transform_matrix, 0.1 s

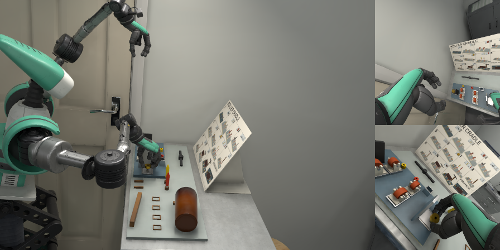R 505 -118 921, 0 0 -100, 100 -4 0, 21, tips 15 27 124, 24 63 126, 6 63 126, -10 43 56, -22 41 51. L 483 32 1345, 0 0 -100, -91 -42 0, 37, tips 15 -21 124, 24 -73 125, 6 -73 125, -10 -40 66, -22 -39 59. Base. Camera 31 -1465 1648, 40 85 -35, 92 -39 10
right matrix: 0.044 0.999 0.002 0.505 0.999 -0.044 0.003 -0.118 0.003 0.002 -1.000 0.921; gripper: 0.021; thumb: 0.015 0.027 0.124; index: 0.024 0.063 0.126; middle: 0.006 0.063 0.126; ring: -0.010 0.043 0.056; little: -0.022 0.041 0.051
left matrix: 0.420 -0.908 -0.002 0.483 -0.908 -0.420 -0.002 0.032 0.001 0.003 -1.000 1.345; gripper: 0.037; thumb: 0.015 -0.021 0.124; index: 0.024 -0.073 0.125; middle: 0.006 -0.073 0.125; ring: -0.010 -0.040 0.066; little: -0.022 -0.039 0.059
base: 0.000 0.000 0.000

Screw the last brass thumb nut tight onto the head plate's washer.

right matrix: 0.043 0.999 0.003 0.505 0.999 -0.043 0.003 -0.118 0.004 0.003 -1.000 0.913; gripper: 0.005; thumb: 0.015 0.036 0.122; index: 0.023 0.058 0.125; middle: 0.006 0.059 0.124
left matrix: 0.420 -0.907 -0.001 0.483 -0.907 -0.420 -0.003 0.032 0.002 0.002 -1.000 1.345; thumb: 0.016 -0.021 0.124; little: -0.021 -0.039 0.059
